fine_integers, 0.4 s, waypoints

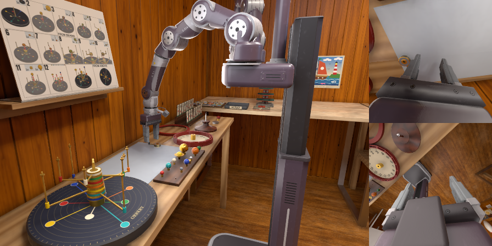R 177 -447 297, 0 0 -100, -47 -88 0, 94. L 487 79 76, 0 1 -100, 34 94 1, 50. Base. Camera -37 1040 426, 33 -91 -24, -94 -34 0
17726,-44730,29688,-30466,7658,26,9400,48657,7876,7650,-5436,-30930,-204,5019,0,0,0

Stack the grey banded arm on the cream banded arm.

17713,-44710,29692,-30456,7656,43,9400,50203,-1761,5163,-3682,-31236,2,5019,-11,3,-1
